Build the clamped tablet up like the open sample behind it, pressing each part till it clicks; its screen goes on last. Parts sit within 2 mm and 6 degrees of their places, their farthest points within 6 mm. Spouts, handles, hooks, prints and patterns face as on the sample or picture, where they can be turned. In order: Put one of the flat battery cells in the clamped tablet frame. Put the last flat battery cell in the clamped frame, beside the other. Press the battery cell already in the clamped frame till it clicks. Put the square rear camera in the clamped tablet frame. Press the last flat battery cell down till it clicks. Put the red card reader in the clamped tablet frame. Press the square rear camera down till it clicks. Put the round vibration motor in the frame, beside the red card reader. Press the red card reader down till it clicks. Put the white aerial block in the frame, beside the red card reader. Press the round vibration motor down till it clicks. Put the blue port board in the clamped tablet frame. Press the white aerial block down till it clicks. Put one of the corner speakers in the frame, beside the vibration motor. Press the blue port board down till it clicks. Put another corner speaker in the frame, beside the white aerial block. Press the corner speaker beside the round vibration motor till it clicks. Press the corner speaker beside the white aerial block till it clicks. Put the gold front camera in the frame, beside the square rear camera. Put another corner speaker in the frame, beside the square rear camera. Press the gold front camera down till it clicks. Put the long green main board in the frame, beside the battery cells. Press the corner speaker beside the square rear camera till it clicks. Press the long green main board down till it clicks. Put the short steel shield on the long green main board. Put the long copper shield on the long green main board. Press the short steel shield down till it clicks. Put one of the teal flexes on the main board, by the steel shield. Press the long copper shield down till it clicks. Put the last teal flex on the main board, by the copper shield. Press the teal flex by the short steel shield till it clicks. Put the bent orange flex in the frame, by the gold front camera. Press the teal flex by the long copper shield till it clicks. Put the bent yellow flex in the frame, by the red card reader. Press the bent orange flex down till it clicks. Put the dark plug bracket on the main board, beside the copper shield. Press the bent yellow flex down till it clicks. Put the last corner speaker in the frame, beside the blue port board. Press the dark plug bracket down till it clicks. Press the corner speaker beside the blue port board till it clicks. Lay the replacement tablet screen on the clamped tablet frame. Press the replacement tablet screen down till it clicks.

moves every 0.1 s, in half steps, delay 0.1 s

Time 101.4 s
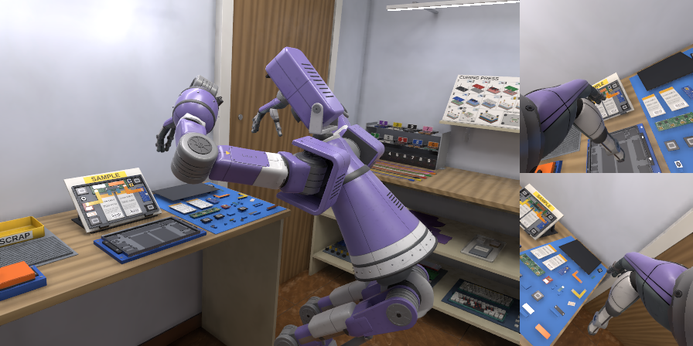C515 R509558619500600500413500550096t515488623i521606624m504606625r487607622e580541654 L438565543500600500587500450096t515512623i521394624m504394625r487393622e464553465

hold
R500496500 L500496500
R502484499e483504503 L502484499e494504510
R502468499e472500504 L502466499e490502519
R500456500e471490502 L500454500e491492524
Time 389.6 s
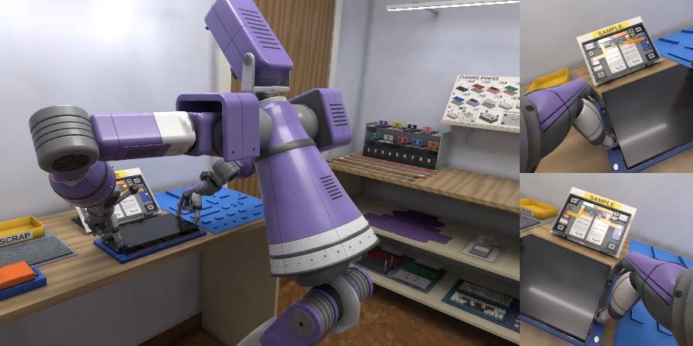C515 R445622541479595476426500567044t513506624i514588625m506544572r490541564e516567598 L402621494521595524574500433042t513492625i514413625m506457569r490459561e420533405

R497498497 Lt502501500m500500502
hold
Lm500500501r500501501
Lt502502500m500500501
L503500503
R497500497 L503502503501502499500
R497502497 L501504504
R496504498 L501504504r500500501
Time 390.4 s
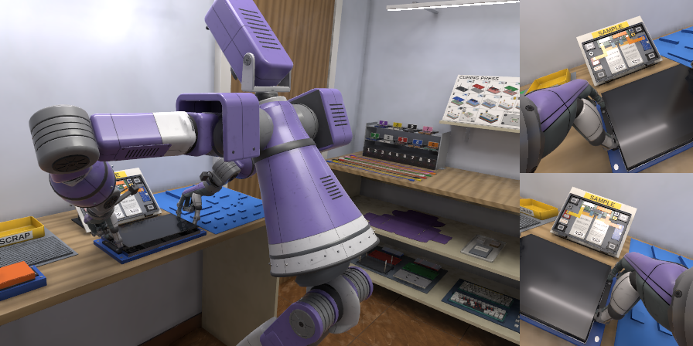C515 R445622541479595476426500567044t513506624i514588625m506544572r490541564e516567597 L402621494522595524574500432044t513493625i514412625m506457572r490460564e420534405

R496504498 L503504503m500500501
R499504499 L501502501
R500504500 L500502500
R501506501 L499500499
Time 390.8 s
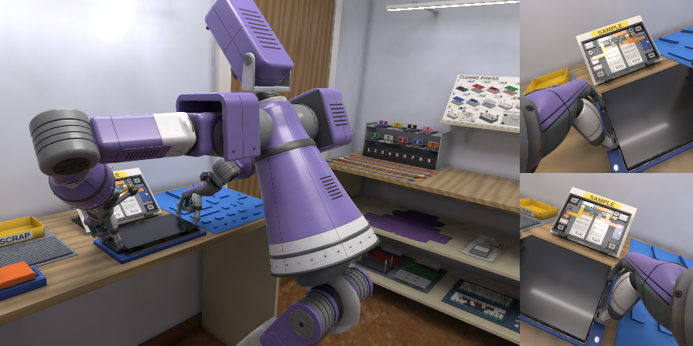C515 R445622541479595476426500567045t513505624i514587625m506544572r490541564e517567597 L402622494522595524574500432044t513493625i514412625m506457572r490460564e420535405

R501506501 L500500497
R501506501500502500500 L499500499
R503506503 L499500499
L497500497
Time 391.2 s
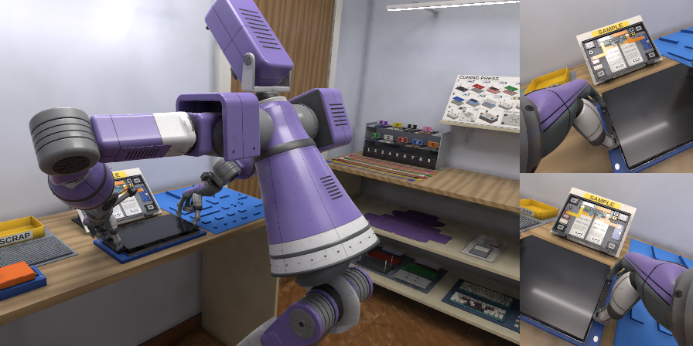C515 R445622541478595476426500567045t515505624i515587625m506544572r490541564e517567598 L402622494522595524573500432044t514494625i514412625m506457572r490460564e420534405

R503506503 L497500497
R503504503 L497500497t500502500i500499500m500500502r500500502
R504504504 L497500497
Li500499500
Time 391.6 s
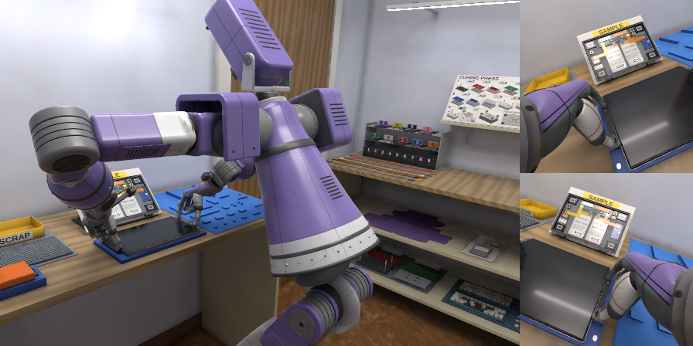C515 R446622542478595476426500567045t516506624i516588625m506544572r490541564e518568598 L401622493522595524573500432045t515494625i515412625m506457573r490460565e420534405

hold
Rt500498500i499502500m500500503r500499502
R499502501500500500500
Rm500500502
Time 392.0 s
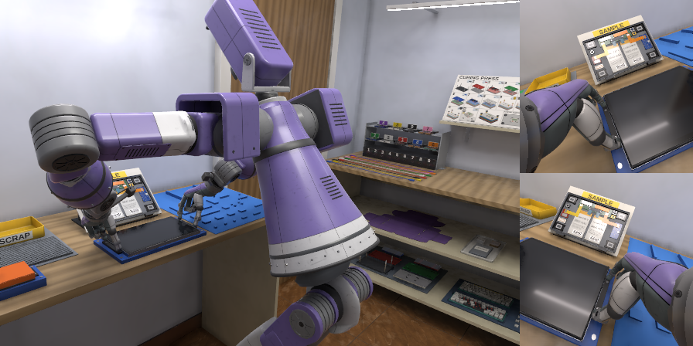C515 R446622542479595476426500567045t516506624i515589625m506544573r490540565e519568598 L401622493522595524573500432047t515496625i515411625m506457574r490460566e420533405

Rt499498500
Rt499498500
R500500500500500500500t499498500
Rt499498500 L499502501
R500498500t498498500
R500498500501498501500t499500500
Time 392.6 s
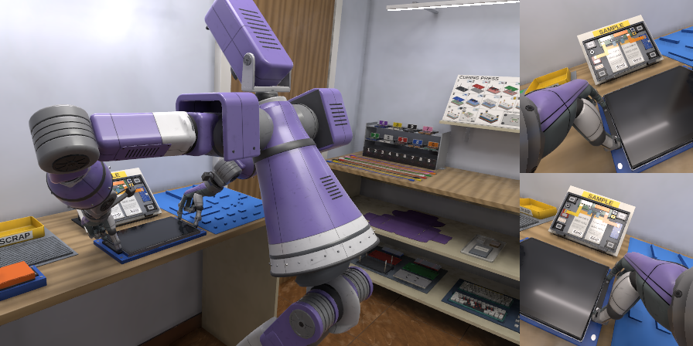C515 R446622542479595476426501567048t516503624i515590625m506544574r490540566e519567598 L401622493522595524573500432047t515496625i515411625m506457574r490460566e420534405

hold
Rt500501500
hold
R497498500 L500498503499500501500
R494488497506500495500 L504488504494500505500
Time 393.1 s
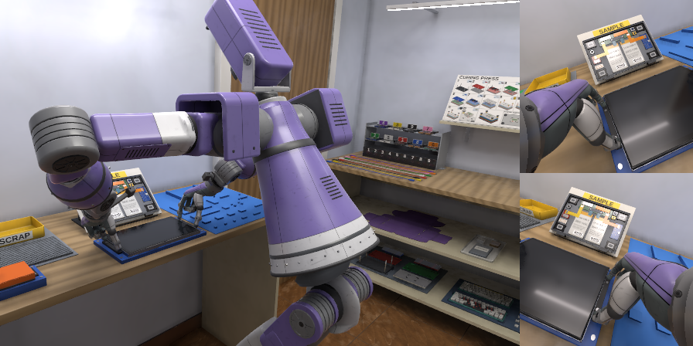C515 R446622542478595476425500566048t515504624i515590625m506544574r490540566e519567598 L401622493522595524573500432047t515496625i515411625m506457574r490460566e420534405

R491482490512500489500 L511482512488500511500
R480486478516500485500 L519486521482500516500
R475494472517500482500 L527496524482500516500
R476502473516500485500e428492465 L524504521484500515500
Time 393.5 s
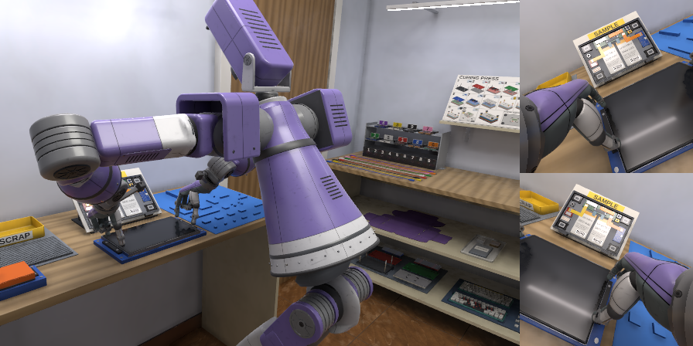C515 R443620539486598484425500566048t515504624i515590625m506544574r490540566e511566596 L403620496514598515573500432047t515496625i515411625m506457574r490460566e420537405

R484506482513500488500e448494472 L518506517487500512500
R492510491 L508508509
R497508497 L503510503
R501508499 L500510500
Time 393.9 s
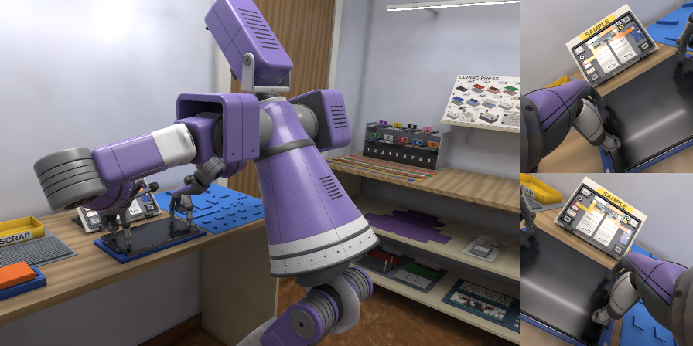C515 R441621537493599491425500566048t515504624i515590625m506544574r490540566e500566590 L406621498507599507573500432047t515496625i515411625m506457574r490460566e421551405

R500506500 L500506500
R499506501 L500506500
R500508500 L500508500
R500512500t501501500 L500510500t500499500
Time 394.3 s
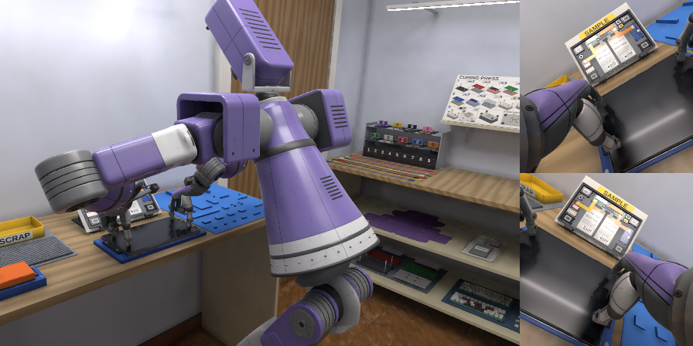C515 R441622536493599491425500566048t514503624i515589625m506544574r490540566e500566590 L406622498507599507573500432047t515496625i515411625m506457574r490460566e421552405

Rt501502500 L499512499
R501514501i501499501 L500514497
hold
hold
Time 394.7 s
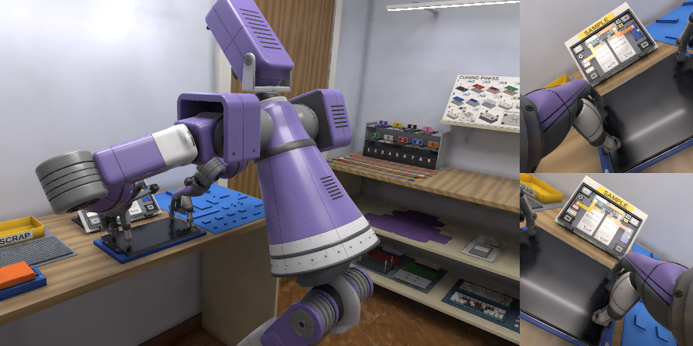C515 R441622536492599491425500566048t515503624i515589625m506544574r490540566e500566590 L406622498508599507573499432047t515496624i515411625m506457574r490460566e421552405

R500514500
Rt501503501
hold
R500508500t502499501i501505500 L499508499t500503500i500495500
R500492500t502495501i501509500 L499490499t500507500i500491500
R504470504t502493500i501510499 L496468496t500509500i500490500
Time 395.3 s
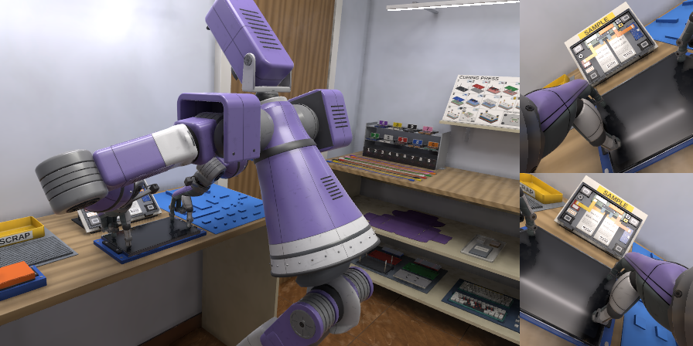C515 R441622536493599491425500566049t515503625i515591626m506544574r490540566e500566590 L406622498508599507573499432049t515496624i515408625m506457574r490460566e421552405

R512442516t500495499i500504499e506464519 L486440488t500506500i500496500
R524428527i499499500e518454529 L477430475t500501500i500501500
R532434536t498500499e534456534 L469434466i500503500
R535446539t499500500e542464535 L465446461
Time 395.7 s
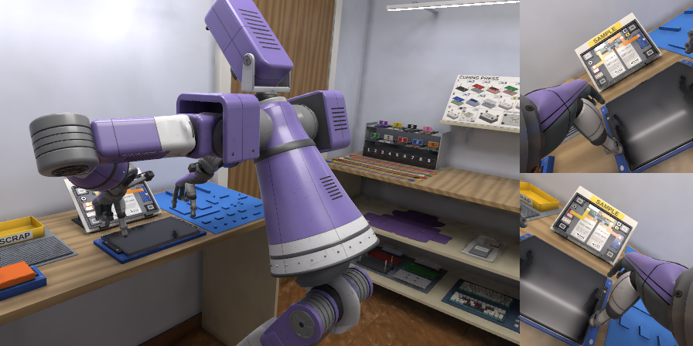C515 R444610540493599491425500566058t516497624i515597625m506544574r490540566e502561593 L403611495507599508573500432059t515504624i515403625m506457574r490460566e419536405

R531462534e538472528 L471460467
R522476521 L480476478
R509488510 L489488488
hold
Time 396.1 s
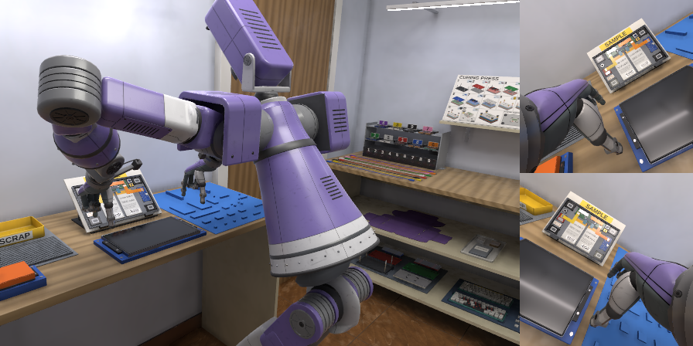C515 R450603546493599491425500566058t515497624i515596626m506544574r490540566e510555599 L398603489507599508573500432058t515503624i515404625m506457574r490460566e422514407

hold
L500500500
hold
hold
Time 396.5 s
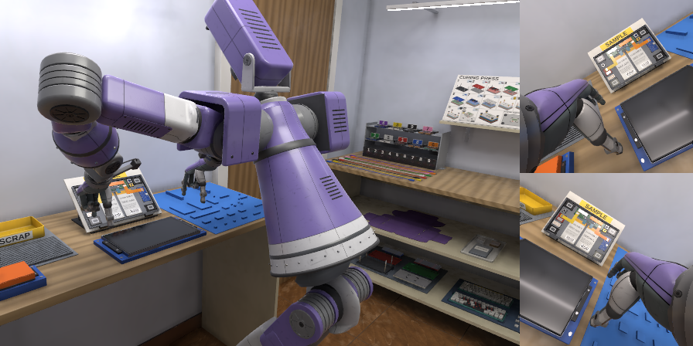C515 R449603546493599491425500566058t515497624i515596626m506544574r490540566e510555599 L397603489508599508573500432058t515503624i515404625m506457574r490460566e423513407

hold
hold
hold
hold
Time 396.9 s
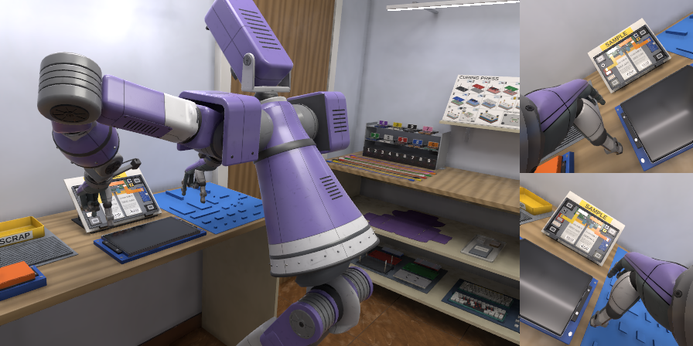C515 R449603546493599491425500566058t515497624i515596626m506544574r490540566e510555599 L397603489507599508573500432058t515503625i515404625m506457574r490460566e423513407

done
